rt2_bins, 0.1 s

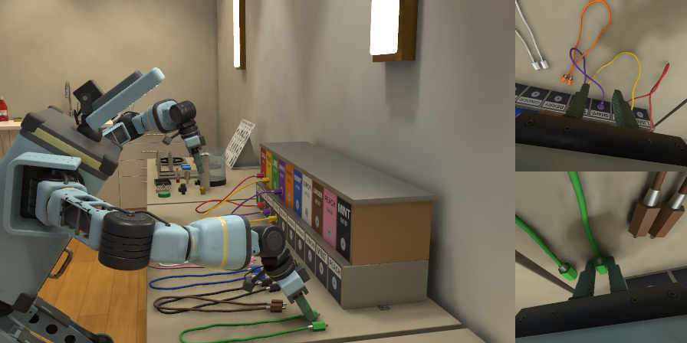R 645 -439 16, 50 0 -87, 1 100 0, 19. L 481 302 229, 26 -1 -96, 1 100 -1, 38. Base. Camera 298 -1492 557, 21 96 -19, 98 -21 -1

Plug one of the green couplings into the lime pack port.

0 128 127 138 128 128 128 254 128 128 128 128 128 128 166 128 128 128
